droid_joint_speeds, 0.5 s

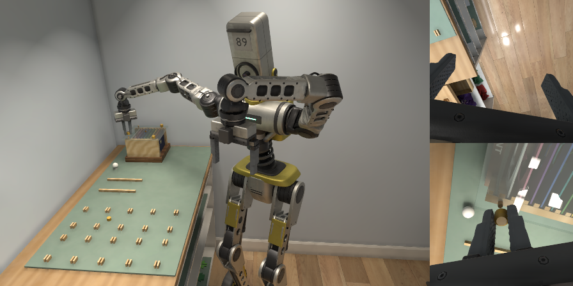R joints 61 112 -85 59 -69 77 65, 116 -749 182, 0 0 -100, -86 50 0, 17. L joints 134 26 -122 67 -51 98 -147, 500 197 431, 0 0 -100, 0 100 0, 110. Torso joints 448. Base. Camera 1169 655 860, -72 -56 -41, -60 80 -4

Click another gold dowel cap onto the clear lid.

[0.01, -0.03, -0.07, -0.04, 0.02, -0.07, -0.02, 1.00, 0.00, 0.00, 0.00, 0.00, 0.00, 0.00, 0.00, 0.00, 0.000, 0.000, 0.000, 0.000]
